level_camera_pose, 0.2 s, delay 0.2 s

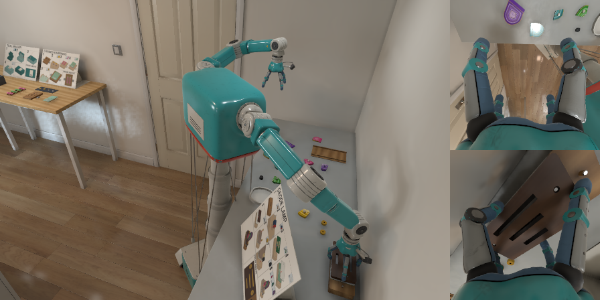R 493 1004 693, 5 100 -2, -94 6 34, 86, tips 0 -50 123, 88 0 116, 0 49 123, -89 0 115. L 291 619 1557, 0 100 0, 45 0 -89, 126, tips 0 73 123, 73 0 123, 0 -73 123, -73 0 123. Base. Camera 1058, 1 57 82, 100 -2 0
R623751423505600498406506534086t500500500i500500500m500500500r500500500 L573655639500600500545500411126t500500500i500500500m500500500r500500500 B500500500

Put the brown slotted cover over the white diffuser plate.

R621751424505600498406505534070t500516498i497500502m500478497r503500502
